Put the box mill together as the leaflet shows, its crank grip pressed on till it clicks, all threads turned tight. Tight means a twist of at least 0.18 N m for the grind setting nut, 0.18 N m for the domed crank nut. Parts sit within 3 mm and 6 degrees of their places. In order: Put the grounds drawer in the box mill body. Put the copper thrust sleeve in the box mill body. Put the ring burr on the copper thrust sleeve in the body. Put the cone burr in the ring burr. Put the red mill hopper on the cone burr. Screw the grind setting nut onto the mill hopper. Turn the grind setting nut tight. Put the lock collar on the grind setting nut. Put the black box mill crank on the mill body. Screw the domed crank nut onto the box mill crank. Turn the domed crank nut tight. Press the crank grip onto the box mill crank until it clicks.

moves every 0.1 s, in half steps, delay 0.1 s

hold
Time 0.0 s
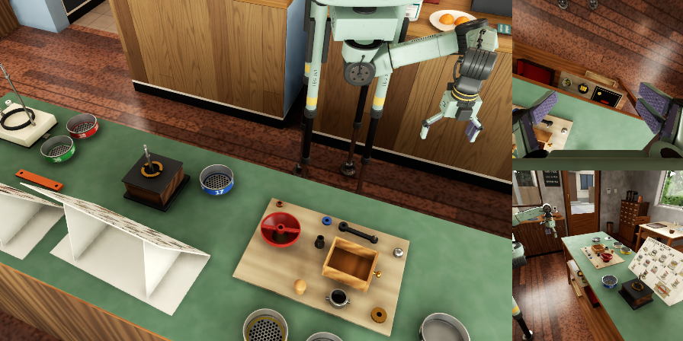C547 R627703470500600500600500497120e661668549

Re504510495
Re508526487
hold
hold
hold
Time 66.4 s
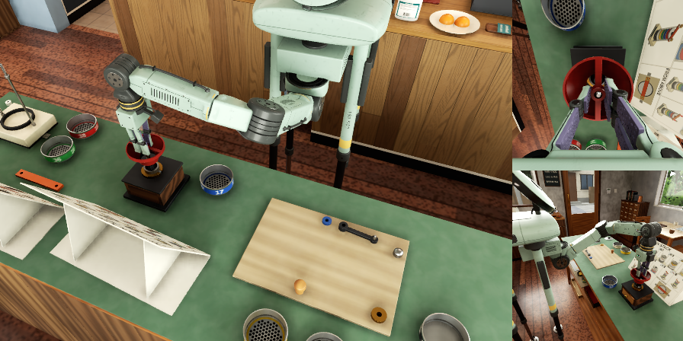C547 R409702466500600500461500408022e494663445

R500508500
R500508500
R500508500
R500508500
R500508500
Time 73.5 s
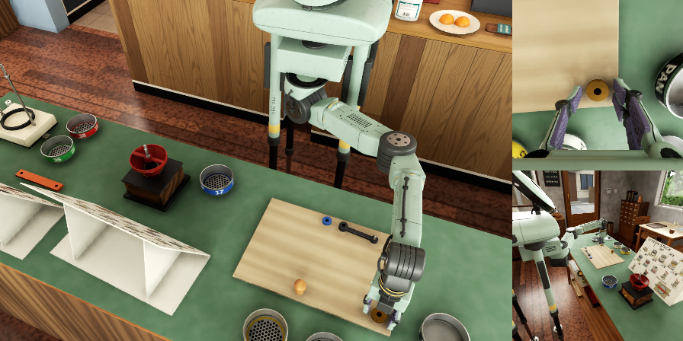C547 R564743357500600500588500453050e583693445

hold
hold
hold
hold
hold
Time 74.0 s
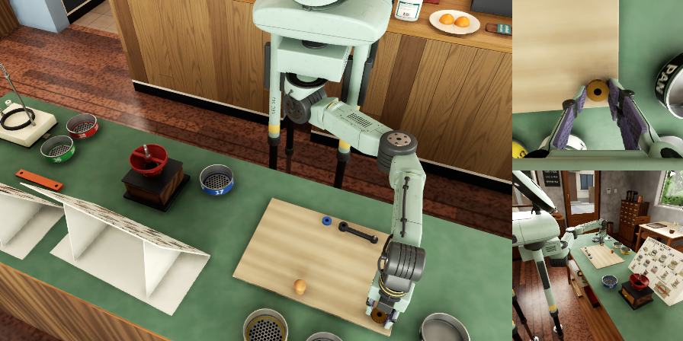C547 R564743357500600499588500453037e583693445

hold
hold
R500478500
R498450501
R495412503500498500500
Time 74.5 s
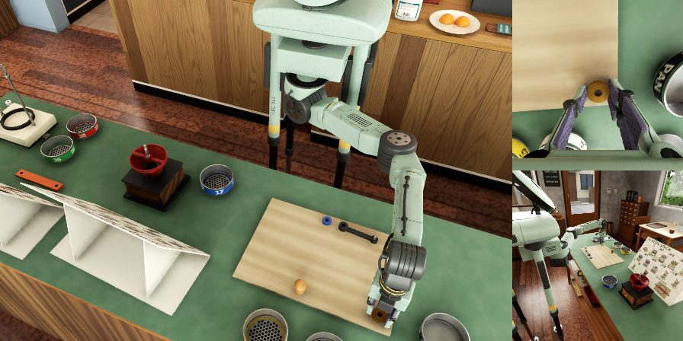C547 R564740357500600500588500453035e583692445

R486394511502496499500e478444499
R456404531502488499500e492446510
R424424553500480500500e510458520
R405454567500476500500e516470523
R394470573501472502500e512474521
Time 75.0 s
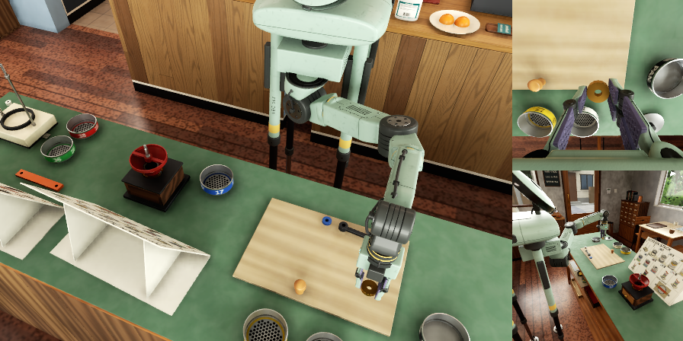C547 R553717365501600499593499463035e581680447

R391478575503472501500e504476514
R393478574504472502500e497478507
R390478578502470503500e490474503
R390478578501472502500e484472500
R391478575501472502500e474470495
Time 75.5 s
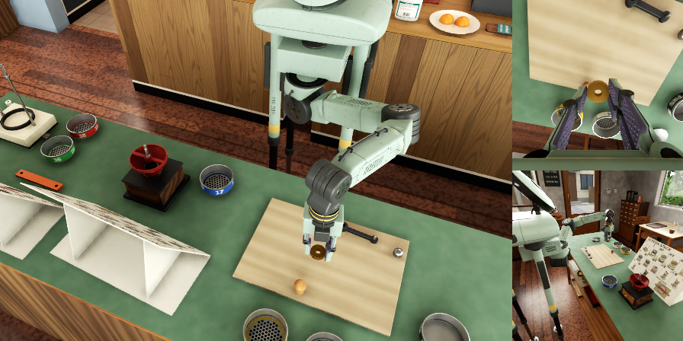C547 R524711386501600499599499488035e582673451

R390478573501472502500e467468492
R391478575501472502500e460466491
R391478575501472502500e455480480
R389476576501470502500e449490473
R391478575501472502500e440486473
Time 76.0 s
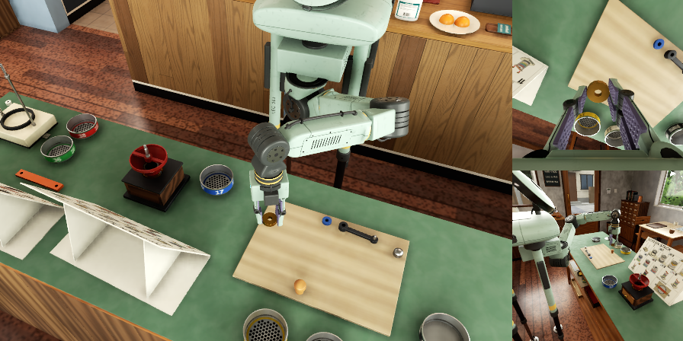C547 R492704408501600499599499517035e570664447

R389478576501472502500e432494468
R389478576501472502500e424492471
R393478574501472502500e417496471
R393476574501472502500e411492476
R391478575501472502500e402496477
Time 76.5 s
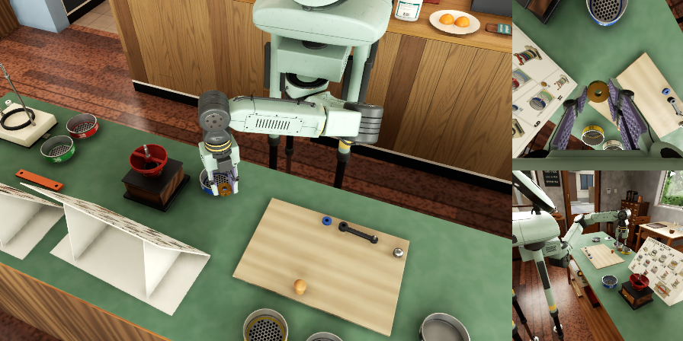C547 R465698426500600500592500540035e554662441

R394478573501472502500e398494486
R394478573501472502500e393498492
R393478574500472500500e391488505
R389478576498472501500e390478519
R393480574499472503500e389492520
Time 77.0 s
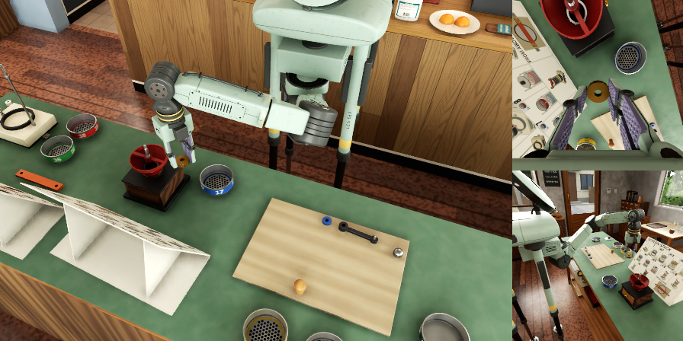C547 R436692446501600500578499562035e525660439

R395490574499472503500e391502524
R400502570501474502500e398498533
R421508555498480501500
R447514536499486503500
R471518518499492503500
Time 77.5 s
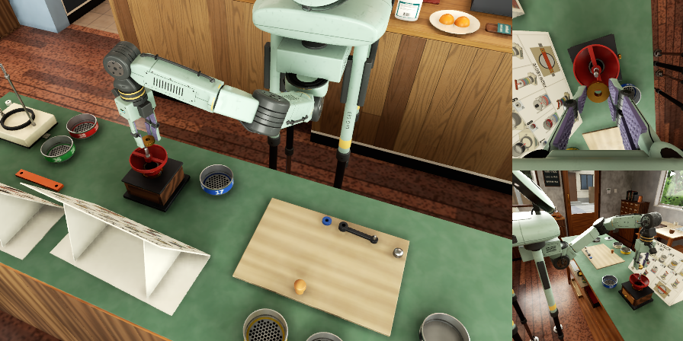C547 R410692465501600500562500579035e495658448

R489518504501496502500
R498512501
R502506499500500500500
hold
hold
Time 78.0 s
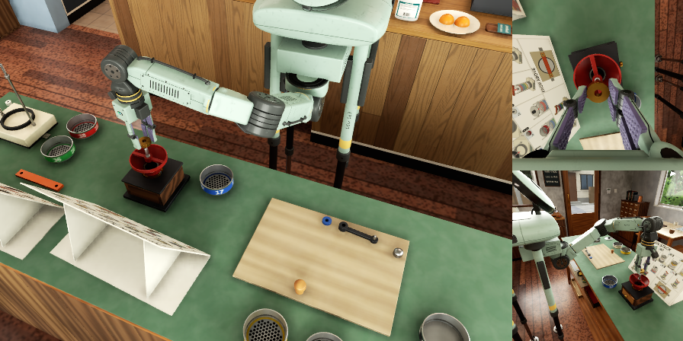C547 R409695465500600500560500580035e494659447

R500500500
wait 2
R497504499
R496508500
R498510501
R500508500
R500508500
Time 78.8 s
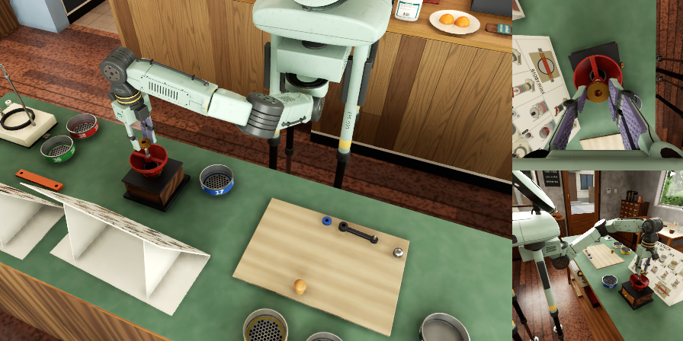C547 R409696466500600500560500580035e493660447

R500510500
R500512500
R500510500
R500510500
R500510500
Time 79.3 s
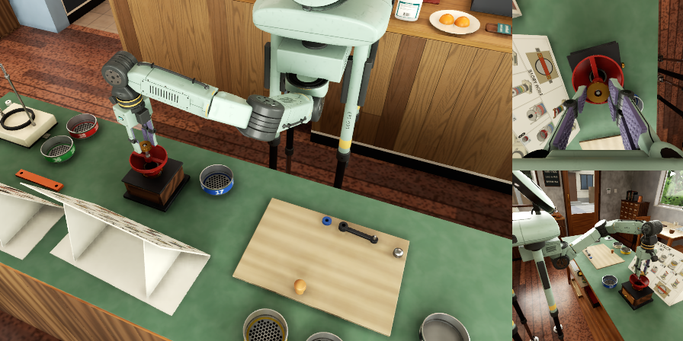C547 R409699466500600500560500580035e494661446

R500510500
R500510500
R500510500
R500510500
R500508500
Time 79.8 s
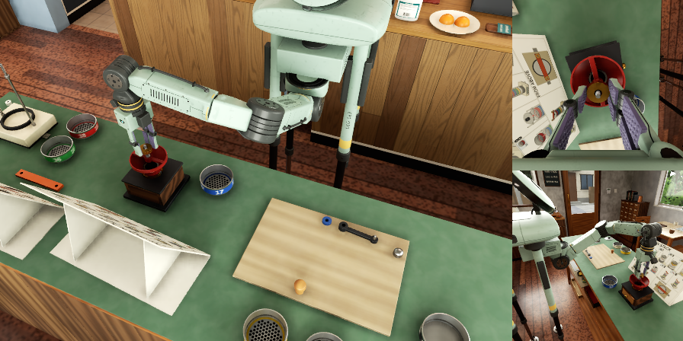C547 R409702466500600500560500580035e494663445

R500510500
R500510500
R500510500
R500510500
R500510500e504498500
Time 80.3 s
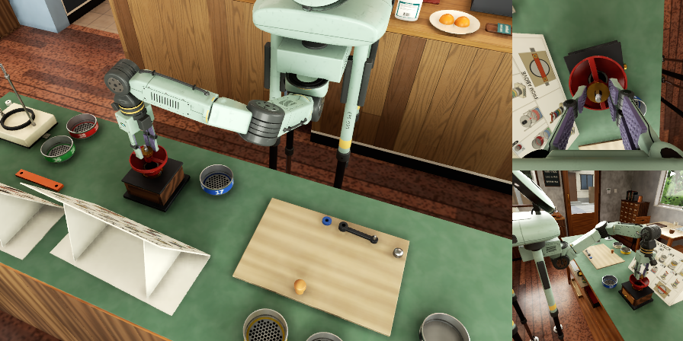C547 R409705466500600500560500580035e494664444

R500510500
R500508500
hold
hold
R500500500
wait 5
R500500500500546500500
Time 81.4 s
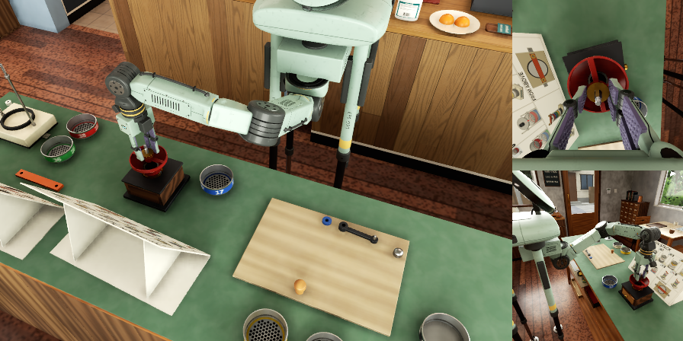C547 R409707466500600500560500580035e494664444

R500502500500592500500
R501502502500610500500e491528489
R501502502500610500500
R501502502500614500500e490526492
R501502502500612500500
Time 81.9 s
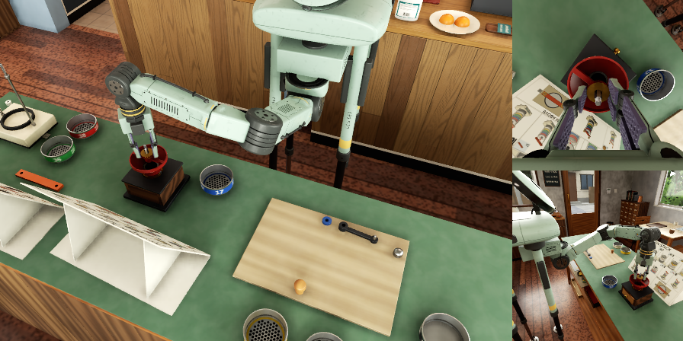C547 R409707466500600500598500518035e492670442

R501502502500610500500e491526493
R501502502500614500500
R503502501500612500500e499506498
R503502501500612500500e503494501
R503502501500614500500e502502499
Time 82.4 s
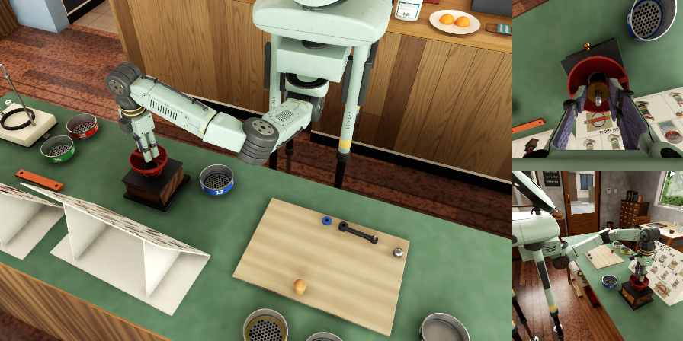C547 R409707466500600500565500424035e490675441

R503502501500612500500e502500499
R502502499500612500500e504494500
R502502499500612500500
R502502499500614500500e502500499
R502502499500612500500e503494501
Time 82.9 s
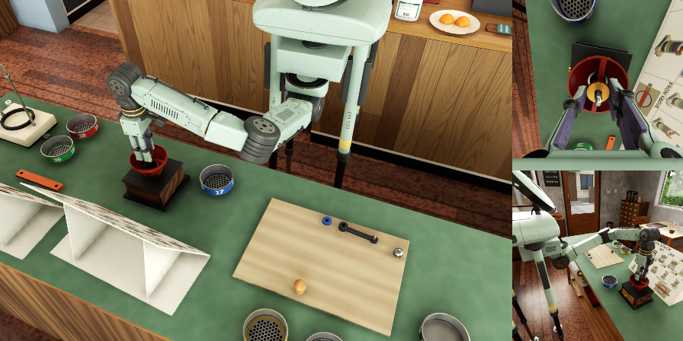C547 R409707466500600500467500406035e491676440

R502502499500612500500
R502502499500612500500e500498500
R502502499500612500500e501492502
R500502500498614501500e497504499
R500502500498612501500e498498501
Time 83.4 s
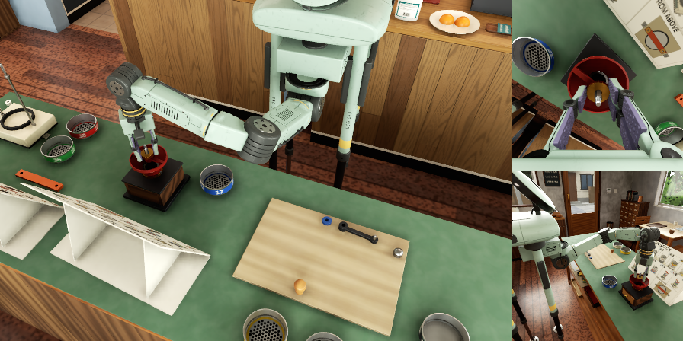C547 R409707465500600500400500492035e491676440

R500502500500610500500e503496501
R500502500500612500500
R500502500500612500500e502500499
R500502500500614500500e503492501
R500502500500610500500
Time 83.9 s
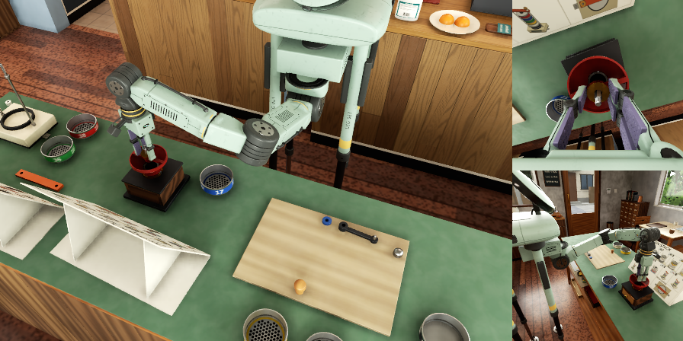C547 R409707465500600500443500582035e491675441

R500502500500594500500e492518498
R500502500500572500500
R500502500500540500500
hold
hold
